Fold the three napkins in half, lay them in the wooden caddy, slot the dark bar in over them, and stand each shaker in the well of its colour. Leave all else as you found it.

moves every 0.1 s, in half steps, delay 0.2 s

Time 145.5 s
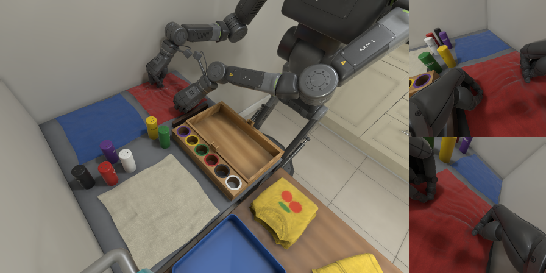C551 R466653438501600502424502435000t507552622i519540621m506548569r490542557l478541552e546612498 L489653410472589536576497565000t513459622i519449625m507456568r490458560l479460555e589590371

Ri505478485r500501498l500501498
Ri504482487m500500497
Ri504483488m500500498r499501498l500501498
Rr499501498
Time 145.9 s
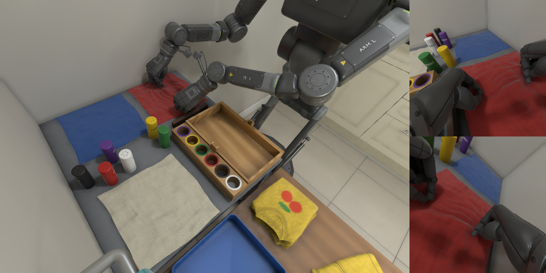C551 R466653438502600502424502435000t507554621i520535619m506548569r490542559l478541553e546612498 L489653410472589536576497565000t513459622i519449625m507456568r490458560l479460555e589590371

Rl500501499
Rm500499498
hold
hold
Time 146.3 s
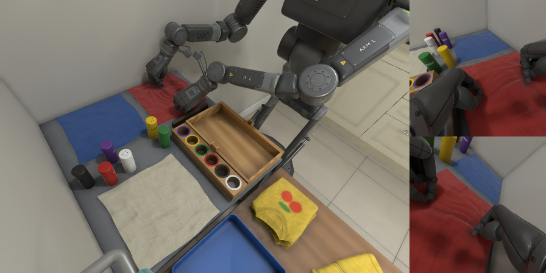C551 R466653438502600502424502435000t507555620i520535619m506549569r490543557l478542551e546612498 L489653410472589536576497565000t513459622i519449625m507456568r490458560l479460555e589590371

Rt508488504i497516507m500496501r500499503l501498503
Rt508487503i498516507m500495502r500498506l501498505
Rt509511496i502492496r500499504l501498503
Rt510526488i505478486m500499498r501500500l501500500
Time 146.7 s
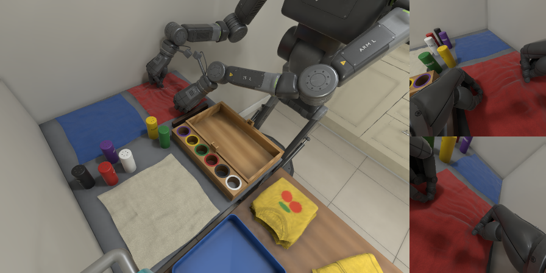C551 R466653438501600502424502435000t507551621i518542622m506547570r490542558l478541553e546612498 L489653410472589536576497565000t513459622i519449625m507456568r490458560l479460555e589590371

Rt511529486i506476483r500501497l500501498
Rt511528486l500501498
Ri504483488m500500497r500501497l500501498
Rl500501498
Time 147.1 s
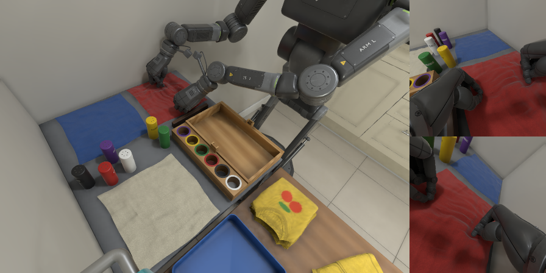C551 R466653438502600502424502435000t507554620i520534618m506547570r490542559l478541554e546612498 L489653410472589536576497565000t513459622i519449625m507456568r490458560l479460555e589590371

Rm500500497r500501498l500501498
hold
Ri504483488m500499498
Rt512525487
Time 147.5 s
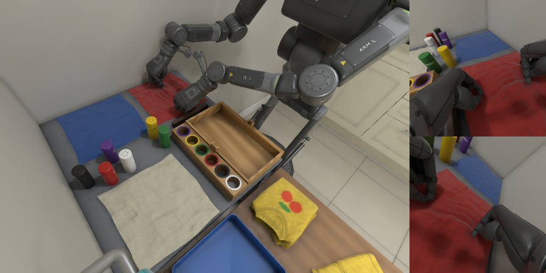C551 R466653438502600502424502435000t506555620i520534619m506549569r490543557l478542551e546612498 L489653410472589536576497565000t513459622i519449625m507456568r490458560l479460555e589590371

hold
hold
hold
hold
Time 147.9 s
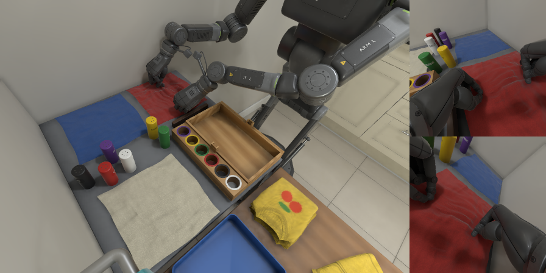C551 R466653438502600502424502435000t506555620i520535619m506550569r490543556l478542551e546612498 L489653410472589536576497565000t513459622i519449625m507456568r490458560l479460555e589590371

hold
hold
hold
hold
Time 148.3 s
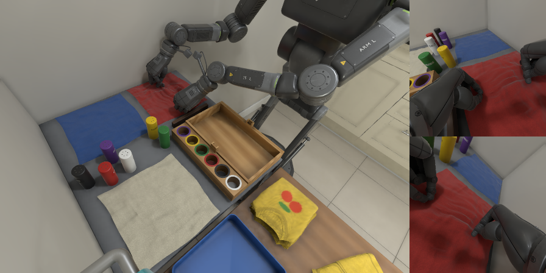C551 R466653438502600502424502435000t506555620i520535619m506550569r490543556l478542551e546612498 L489653410472589536576497565000t513459622i519449625m507456568r490458560l479460555e589590371

hold
hold
hold
hold
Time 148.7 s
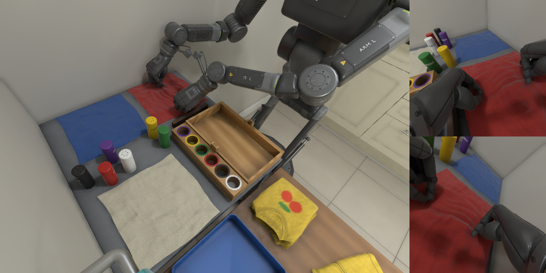C551 R466653438502600502424502435000t506555620i520534619m506550569r490543556l478542551e546612498 L489653410472589536576497565000t513459622i519449625m507456568r490458560l479460555e589590371

hold
hold
hold
hold
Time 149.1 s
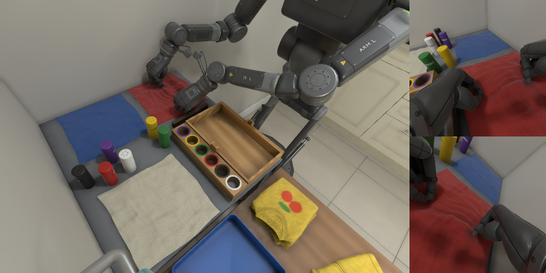C551 R466653438502600502424502435000t506555620i520534619m506550569r490543556l478542551e546612498 L489653410472589536576497565000t513459622i519449625m507456568r490458560l479460555e589590371

hold
Li500503499
hold
hold
